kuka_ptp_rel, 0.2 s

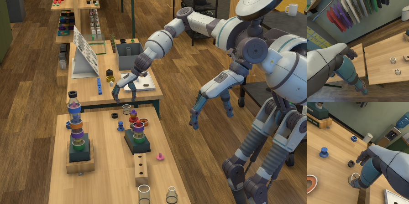R joints 65 92 -63 117 44 -47 67, 583 -546 105, 0 1 -100, 95 -31 -1, 70, tips 21 13 154, 34 103 155, 9 103 155. L joints 102 75 -44 110 77 -89 30, 662 458 503, 1 0 -100, -100 0 -1, 119, tips 22 14 152, 30 -130 154, 6 -130 154. Torso joints 450. Base. Camera 1311 1374 1123, -38 -81 -45, -90 43 -1

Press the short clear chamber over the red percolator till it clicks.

R: PTP_REL {A1 -1.25, A2 -0.11, A3 -0.98, A4 -1.65, A5 -1.77, A6 1.92, A7 1.43}
R: GRIP(69.9)
